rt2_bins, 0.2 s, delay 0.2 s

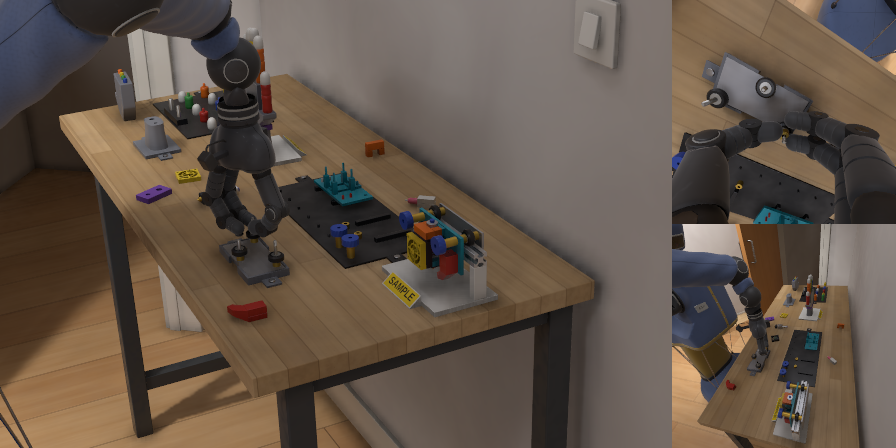R 610 -131 33, 0 0 -100, -61 79 0, 2, tips 0 -13 158, 15 10 160, -15 13 160. Base. Camera 450 -1667 759, 17 89 -42, 98 -21 -5

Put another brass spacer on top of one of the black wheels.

0 128 128 128 128 128 128 247 128 126 128 128 129 128 128 130 128 128 128 128
